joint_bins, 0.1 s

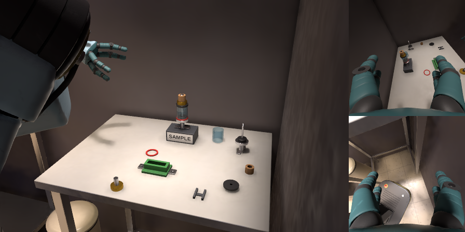R joints -41 14 -2 104 47 -33 45, 279 -192 818, 50 38 -78, 46 -88 -14, 112, tips 19 -66 131, 19 66 131, -19 66 131, -19 -66 131. L joints -33 25 57 115 106 -82 5, 347 419 1165, 71 -59 -37, -70 -65 -31, 112, tips 19 66 131, 19 -66 131, -19 -66 131, -19 66 131. Torso joints 889. Base. Camera 62 -517 1401, 44 80 -42, 87 -49 -2

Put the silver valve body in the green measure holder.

128 129 128 128 129 128 128 255 128 128 128 128 128 128 128 128 128 128 128 128 128 128 128 129 128 128 129 255 128 128 128 128 128 128 128 128 128 128 128 128 128 125 138 121
